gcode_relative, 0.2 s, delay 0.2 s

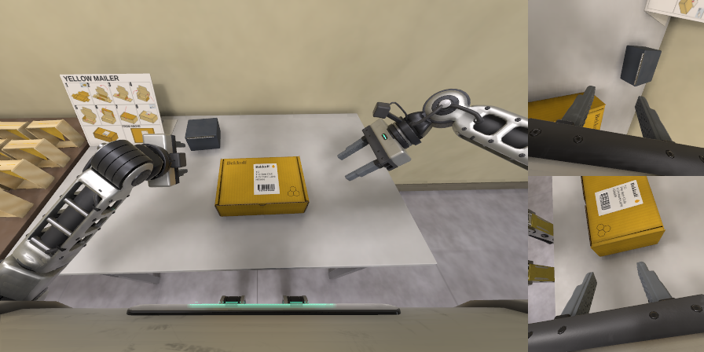R 412 -221 169, -2 61 -79, 100 4 0, 60. L 438 226 168, 69 3 -72, 72 2 69, 60. Base. Head 0 54. Camera 113 0 539, 58 0 -81, 0 -100 0

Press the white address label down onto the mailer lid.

M2
